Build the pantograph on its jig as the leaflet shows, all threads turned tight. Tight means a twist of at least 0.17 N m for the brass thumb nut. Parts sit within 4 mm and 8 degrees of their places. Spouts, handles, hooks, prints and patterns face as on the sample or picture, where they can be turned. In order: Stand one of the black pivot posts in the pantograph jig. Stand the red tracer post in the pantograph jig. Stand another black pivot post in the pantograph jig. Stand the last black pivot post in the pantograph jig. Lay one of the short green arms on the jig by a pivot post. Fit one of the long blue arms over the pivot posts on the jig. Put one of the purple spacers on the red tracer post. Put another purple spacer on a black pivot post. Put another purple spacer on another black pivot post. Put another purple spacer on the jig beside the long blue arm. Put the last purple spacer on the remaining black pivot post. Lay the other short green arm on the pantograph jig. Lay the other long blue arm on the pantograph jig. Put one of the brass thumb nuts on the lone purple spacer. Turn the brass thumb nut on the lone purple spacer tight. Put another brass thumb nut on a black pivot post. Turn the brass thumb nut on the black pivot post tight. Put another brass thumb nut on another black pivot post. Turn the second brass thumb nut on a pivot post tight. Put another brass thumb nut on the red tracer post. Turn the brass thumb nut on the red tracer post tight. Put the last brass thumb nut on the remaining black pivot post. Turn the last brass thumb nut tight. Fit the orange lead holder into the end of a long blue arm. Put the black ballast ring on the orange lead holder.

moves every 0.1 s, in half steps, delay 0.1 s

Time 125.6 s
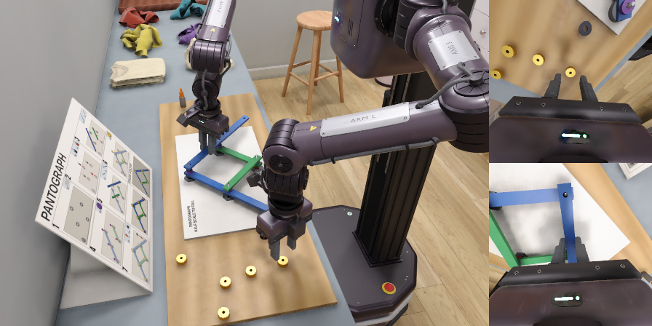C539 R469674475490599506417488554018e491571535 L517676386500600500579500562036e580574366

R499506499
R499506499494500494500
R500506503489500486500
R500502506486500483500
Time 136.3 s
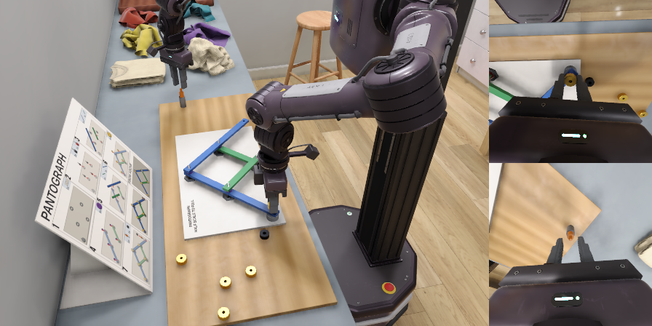C539 R439666557500600500422500562029e499565589 L513676420500600500504500400022e556570372

L503498500500532500500
L503498500500532500500
L503498500500538500500
L503498500500562500500
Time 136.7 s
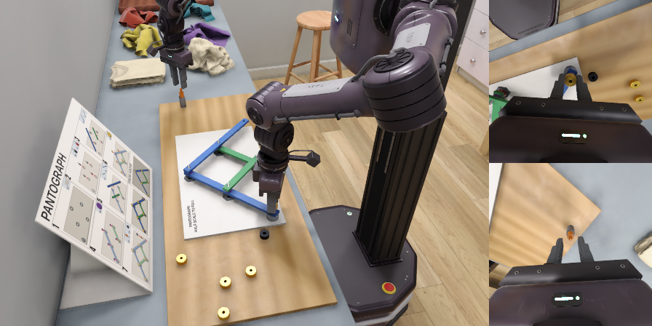C539 R439666557500600500422500562029e499565589 L513676420500600500477500403022e556570372

L503498500500588500500
L503498500500598500500
L503498500500596500500
L503498500500572500500
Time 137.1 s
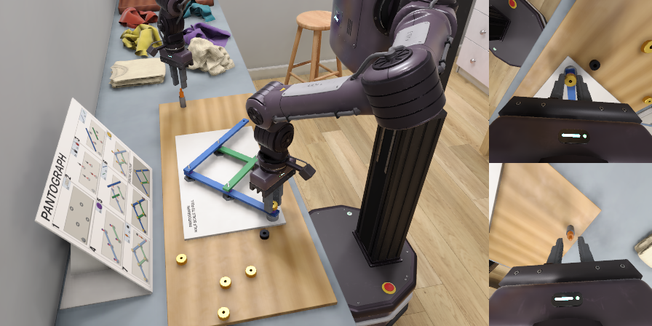C539 R439666557500600500422500562029e499565589 L513676420500600500426500433022e556569372

L503498500500548500500
L503498500500536500500
L503498500500532500500e497510500
L503498500500532500500
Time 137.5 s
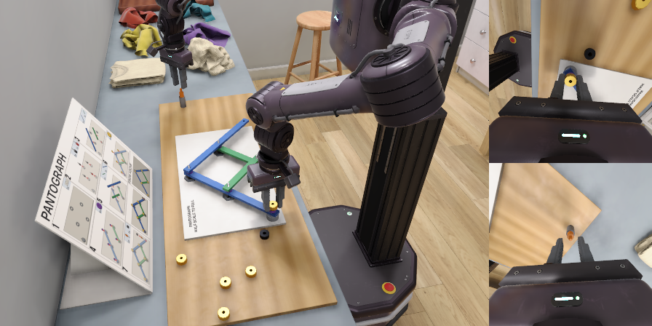C539 R439666557500600500422500562029e499565589 L513676420500600500405500470022e555568372

L503498500500538500500e497508500
L503498500500562500500
L503498500500580500500
L503498500500556500500
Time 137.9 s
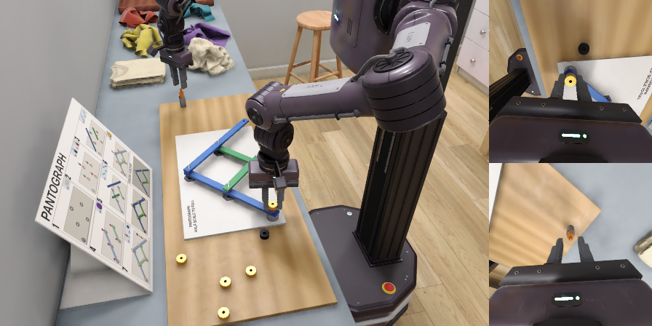C539 R439666557500600500422500562029e499565589 L513676420500600500400500505022e556570372

L503498500500520500500
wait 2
L503498500500500500510
L503498500500500500509
hold
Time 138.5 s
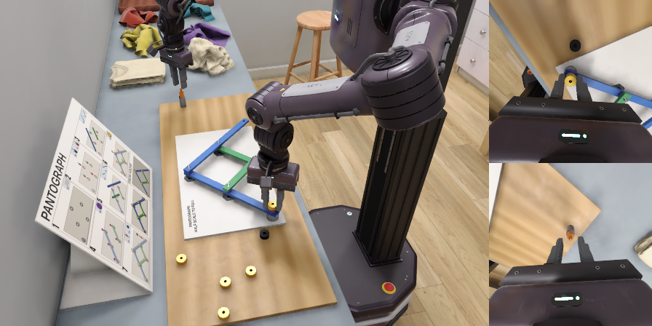C539 R439666557500600500422500562029e499565589 L513676420500600500405500530022e556569372

hold
hold
hold
L500500500500476500500
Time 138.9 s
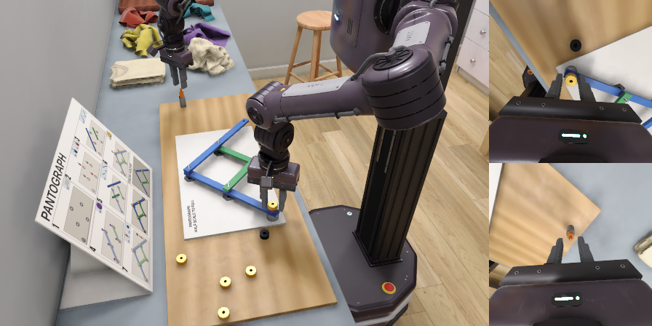C539 R439666557500600500422500562029e499565589 L513676420500600500405500530031e556569372

L500500500500434500500
L503498500500406500500
L503498500500398500500e499506499
L503498500500398500500
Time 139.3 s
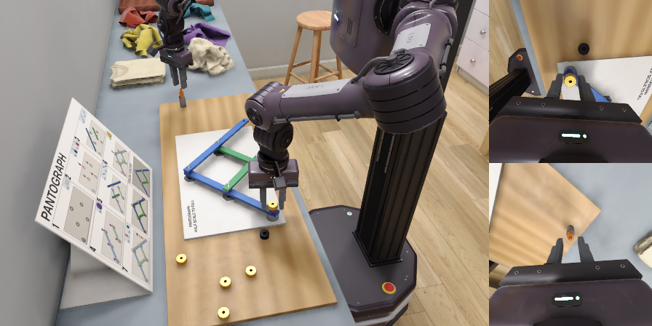C539 R439666557500600500422500562029e499565589 L513676420500600500403500477031e557571372

L500498500500398500500
L501500501500398500500
L503500500499398501500
L503498500499398501500e497506503
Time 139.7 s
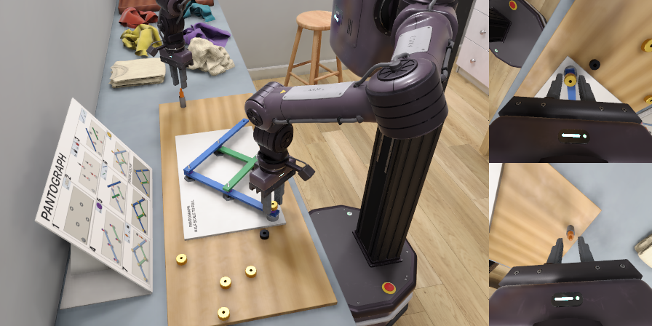C539 R439666557500600500422500562029e499565589 L513676420500600500439501421031e558573371

L503498500500398500500
L501498501500398500500
L503498500500398500500
L501498501500398500500e497504500
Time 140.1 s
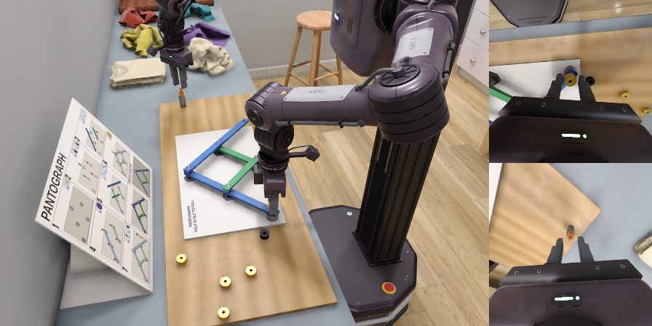C539 R439666557500600500422500562029e499564589 L513675420500600500512500401031e558575371

L501500501500398500500
L500498500500398500500
L503498500500396500500
L503500500500396500500e497506503
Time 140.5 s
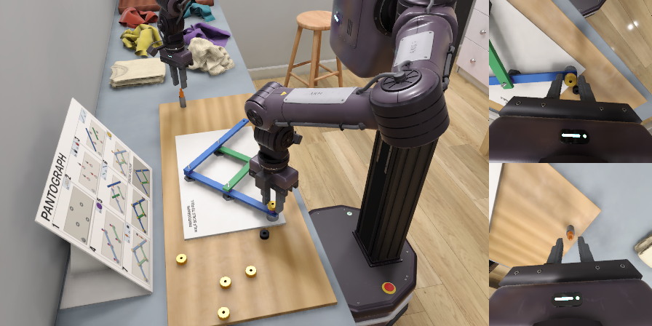C539 R439666557500600500422500562029e499565589 L513675420500600500585500447031e559577371

L503500500500398500500
L503498500500398500500
L501498499500398500500
L501498501500398500500e494504503
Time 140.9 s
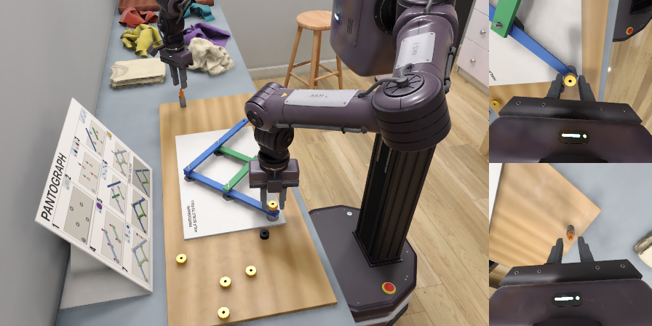C539 R439666557500600500422500562029e499564589 L513675420500600500599500513031e560578371

L501498501500398500500
L501498501500398500500
L503500500500398500500
L503500500500398500500
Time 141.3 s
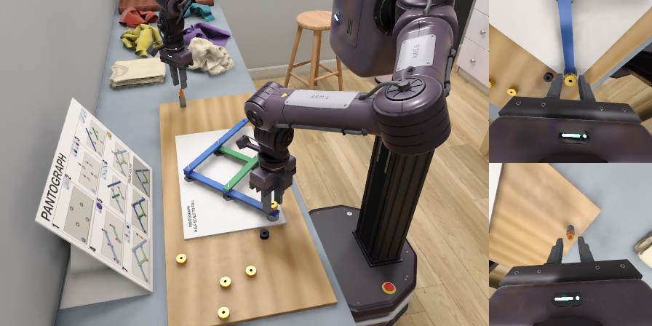C539 R439666557500600500422500562029e499565589 L513675420500600500561500579031e561579371

L501498499500398500500e493502504
L503498500500398500500
L501498501500398500500
L503498500500420500500
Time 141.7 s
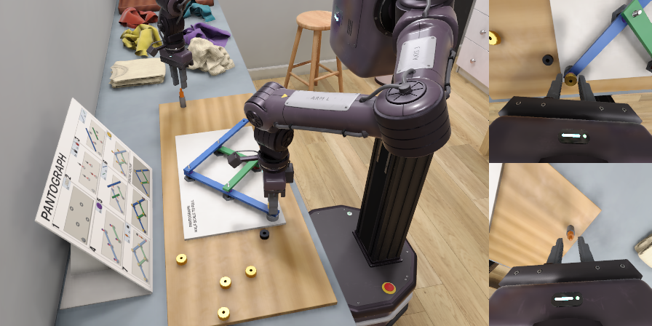C539 R439666557500600500422500562029e499565589 L513675420500600500478500598031e561581371

L500498500500462500500
hold
hold
L503498500500500500469
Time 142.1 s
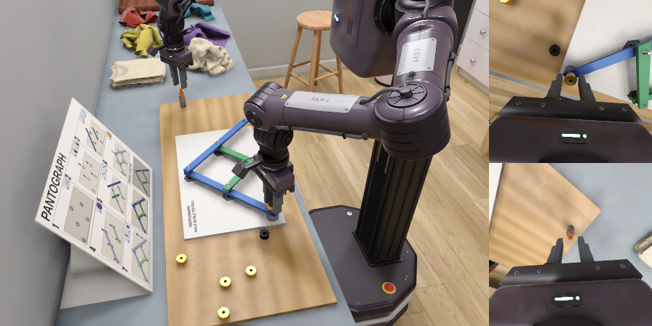C539 R439666557500600500422500562029e499565589 L513675420500600500453500588031e561581371

hold
hold
hold
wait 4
L503500500500544500500
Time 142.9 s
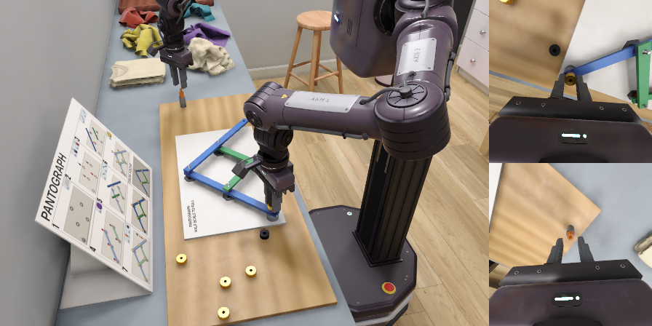C539 R439666557500600500422500562029e499565589 L513675420500600500453500588022e561581371

L503500500500588500500e493494501
L503500500500602500500
L501500501500602500500
L501500501500602500500e492490500
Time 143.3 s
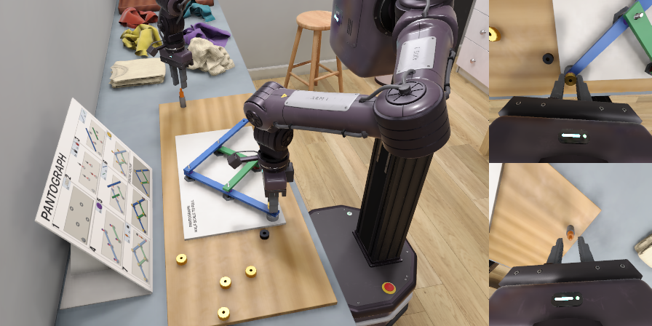C539 R439666557500600500422500562029e499565589 L513675420500600500513500599022e561580371

L501500501500602500500
L501500501500602500500
L501500501500602500500
L501500501500602500500
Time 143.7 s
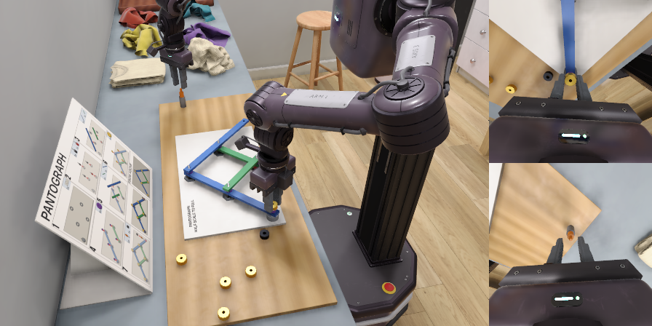C539 R439666557500600500422500562029e499565589 L513675420500600500573500568022e560579371

L503500500500604500500e494488500
L503500500500602500500
L503500500500602500500
L501500501500602500500
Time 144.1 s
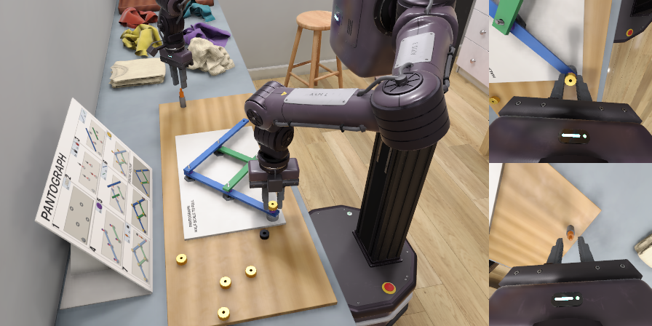C539 R439666557500600500422500562029e499565589 L513675420500600500600500497022e559577371

L501500501500602500500
L503500500500602500500e491490503
L503500500500604500500
L503500500500604500500
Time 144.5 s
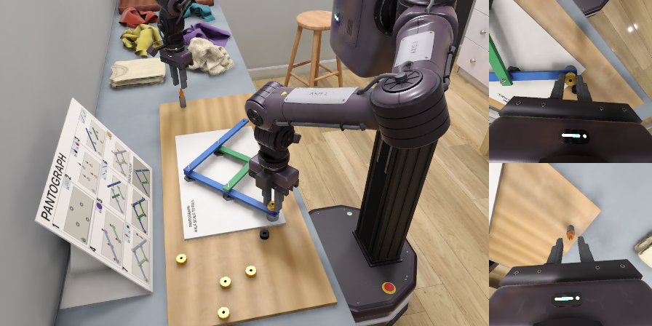C539 R439666557500600500422500562029e499565589 L513675420500600500569500427022e559576371

L503500500500602500500
L503500500500602500500e489490506
L503500500500602500500
L503500500500602500500
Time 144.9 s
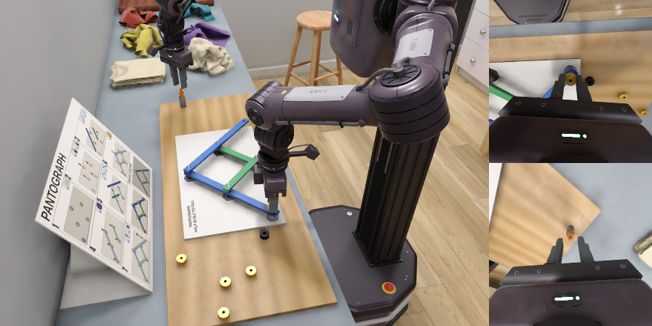C539 R439666557500600500422500562029e499565589 L513675420500600500497500400022e558574371

L503500500500602500500
L503500500500602500500
L503500500500604500500e487486504
L503500500500604500500
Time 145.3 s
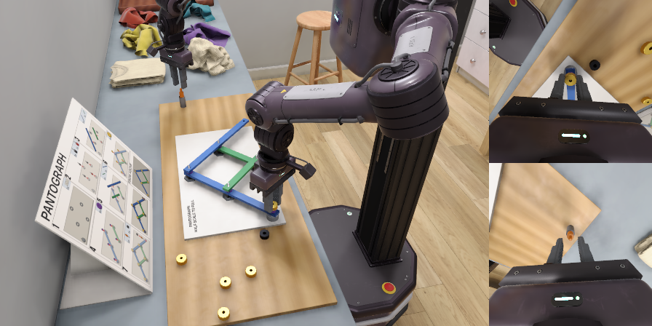C539 R439666557500600500422500562029e499565589 L513675420500600500427500432022e558573371

L503500500500602500500
L503500500500602500500
L503500500500596500500
L503500500500558500500
